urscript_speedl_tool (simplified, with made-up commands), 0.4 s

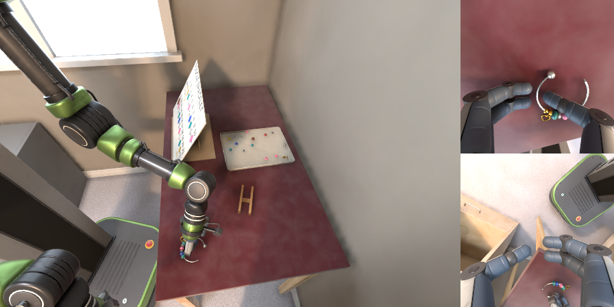R -251 642 13, 0 100 0, -68 0 73, 16, tips 0 -17 130, 12 16 130, -12 16 130. L -90 729 236, 0 100 0, -33 0 -94, 16, tips 0 17 130, 12 -16 130, -12 -15 130. Base. Camera 732, 2 77 64, 100 -2 0

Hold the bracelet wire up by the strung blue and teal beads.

right: speedl(in_tool([0.000, 0.000, 0.000, 0.00, 0.00, 0.00]), a=5)
right: rq_move(223)
right: set_thumb([0.000, 0.000, 0.000])
right: set_index([0.000, 0.000, 0.000])
right: set_middle([0.000, 0.000, 0.000])
left: speedl(in_tool([-0.001, 0.002, -0.023, 0.00, 0.00, 0.00]), a=5)
left: rq_move(222)
left: set_thumb([0.000, 0.000, 0.000])
left: set_index([0.000, 0.000, 0.000])
left: set_middle([0.000, 0.000, 0.000])
set_base([0.000, 0.000, 0.000])
